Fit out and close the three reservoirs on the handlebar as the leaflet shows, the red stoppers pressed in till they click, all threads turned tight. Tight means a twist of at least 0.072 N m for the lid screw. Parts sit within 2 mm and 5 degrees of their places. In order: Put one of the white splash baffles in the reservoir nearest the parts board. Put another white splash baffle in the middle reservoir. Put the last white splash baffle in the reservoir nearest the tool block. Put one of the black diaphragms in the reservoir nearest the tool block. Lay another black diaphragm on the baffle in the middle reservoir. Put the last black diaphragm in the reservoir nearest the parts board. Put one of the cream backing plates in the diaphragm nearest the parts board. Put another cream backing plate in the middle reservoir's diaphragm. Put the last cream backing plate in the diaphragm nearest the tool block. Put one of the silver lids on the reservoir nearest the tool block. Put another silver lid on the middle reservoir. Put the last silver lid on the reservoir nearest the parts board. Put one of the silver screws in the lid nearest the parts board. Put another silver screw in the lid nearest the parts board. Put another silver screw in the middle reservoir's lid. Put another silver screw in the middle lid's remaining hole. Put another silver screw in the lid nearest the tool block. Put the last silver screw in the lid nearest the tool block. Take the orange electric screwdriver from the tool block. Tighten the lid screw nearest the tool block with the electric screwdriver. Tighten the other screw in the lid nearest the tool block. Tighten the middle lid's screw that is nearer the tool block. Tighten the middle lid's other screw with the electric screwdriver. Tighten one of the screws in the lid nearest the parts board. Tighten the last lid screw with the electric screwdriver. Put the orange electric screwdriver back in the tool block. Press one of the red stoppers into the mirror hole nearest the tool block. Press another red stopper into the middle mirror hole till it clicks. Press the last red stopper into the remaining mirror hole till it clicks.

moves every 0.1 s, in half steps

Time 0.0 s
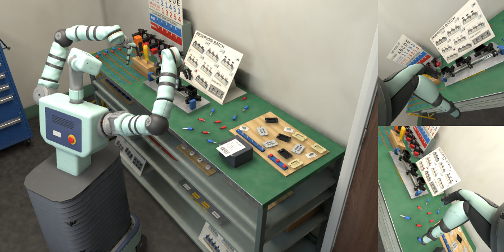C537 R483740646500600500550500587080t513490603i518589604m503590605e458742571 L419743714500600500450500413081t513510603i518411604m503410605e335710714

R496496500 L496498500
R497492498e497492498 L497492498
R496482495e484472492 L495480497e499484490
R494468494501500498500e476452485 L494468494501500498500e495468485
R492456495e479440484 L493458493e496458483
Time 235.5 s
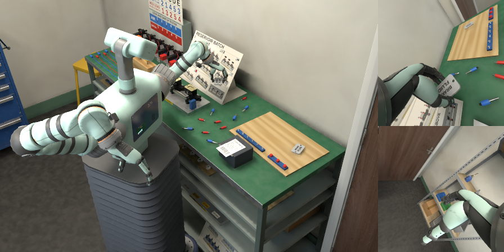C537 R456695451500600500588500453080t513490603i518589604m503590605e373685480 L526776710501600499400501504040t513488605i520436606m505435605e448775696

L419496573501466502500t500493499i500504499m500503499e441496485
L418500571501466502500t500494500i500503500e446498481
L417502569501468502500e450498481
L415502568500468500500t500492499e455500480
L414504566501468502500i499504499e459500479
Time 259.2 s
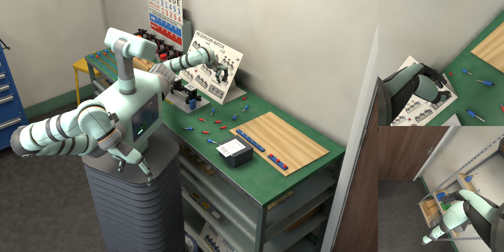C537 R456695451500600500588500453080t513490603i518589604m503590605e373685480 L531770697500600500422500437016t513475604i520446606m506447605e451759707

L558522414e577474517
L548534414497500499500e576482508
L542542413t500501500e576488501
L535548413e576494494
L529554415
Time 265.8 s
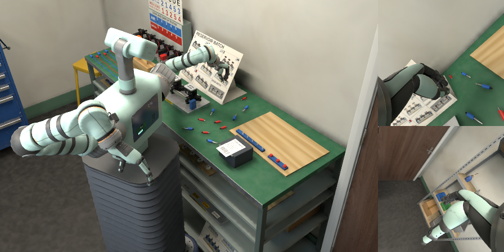C537 R456695450500600500588500453080t513490603i518589604m503590605e373685480 L531765696500600501422501437003t513468605i520452605m506453605e454759707

L420508571503498501500e423556455
L418520564503498501500e427564443
L416530555e435566433
L415540549e445566424
L418548544
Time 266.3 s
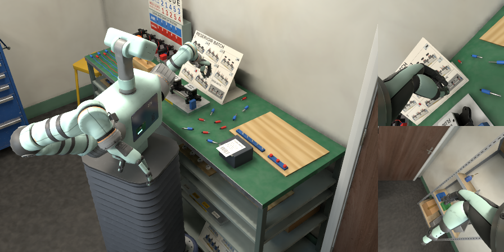C537 R456695451500600500588500453080t513490603i518589604m503590605e373685480 L509772713501600502422502437003t513468605i520452605m506453605e435776690

L426556536
L435558530504500502500
L456550518e496542435
L478538507e508532456
L493522505
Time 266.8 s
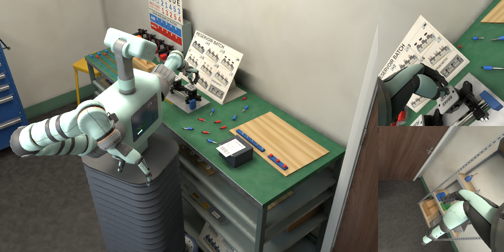C537 R456695450500600500588500453080t513490603i518589604m503590605e373685480 L494786720500600503422502437003t513468605i520452605m506453605e431789671

hold
hold
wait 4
L502498499
hold
hold
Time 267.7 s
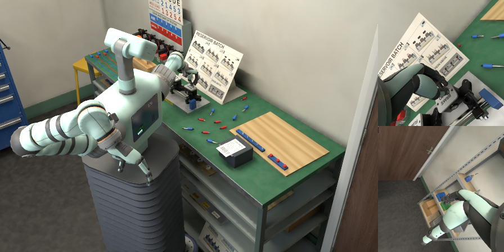C537 R456695450500600500588500453080t513490603i518589604m503590605e373685480 L494787720500600504422502437003t513468605i520452605m506453605e431789671

hold
hold
hold
hold
L503498501
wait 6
L502502499502500499500
L502504499505500497500
L500506500505498497500
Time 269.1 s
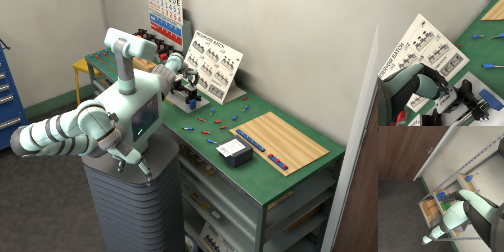C537 R456695450500600500588500453080t513490603i518589604m503590605e373685480 L494788720501600506422505437003t513468605i520452605m506453605e432791669

L502504499505498497500
hold
hold
hold
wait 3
L500500500500502500500
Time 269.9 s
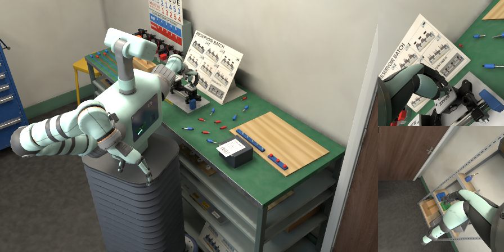C537 R456695450500600500588500453080t513490603i518589604m503590605e373685480 L494788720502600507423507437003t513468605i520452605m506453605e433792666

L500502500
L500504500
L502504499
L503504501
L501504502
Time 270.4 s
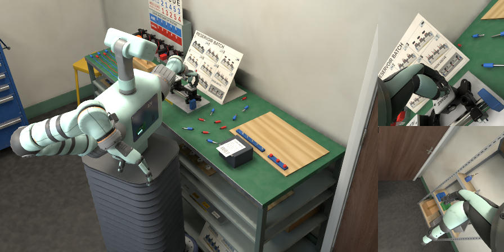C537 R456695450500600500588500453080t513490603i518589604m503590605e373685480 L494790720503600507422507437003t513468605i520452605m506453605e433793665

L500502500
hold
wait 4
L501502502
L501504502
L501504502
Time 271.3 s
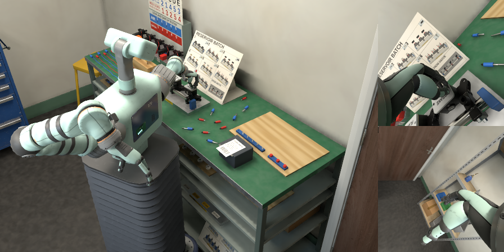C537 R456695450500600500588500453080t513490603i518589604m503590605e373685480 L494791720503600507422507437003t513468605i520452605m506453605e433793664

L501502502
Lt500499500
Lt500501500i500499500m500499500
Lt500502500i500498500m500498500
Lt500502500i500497500m500497500
